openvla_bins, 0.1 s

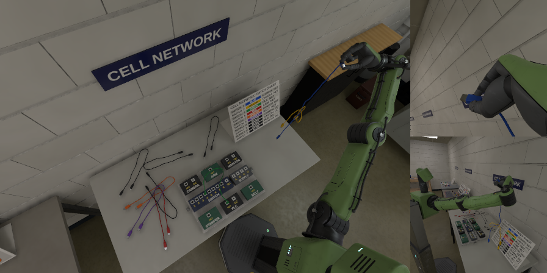R 492 -259 685, -87 49 -6, -46 -86 -24, 3, tips 17 34 124, 16 58 125, 6 45 63, -10 43 56. Base. Camera 2116, 2 -42 -91

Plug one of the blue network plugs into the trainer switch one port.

128 125 121 128 128 128 1 128 128 128 128 128 128 128 128 128 128 128 128 128 128 128
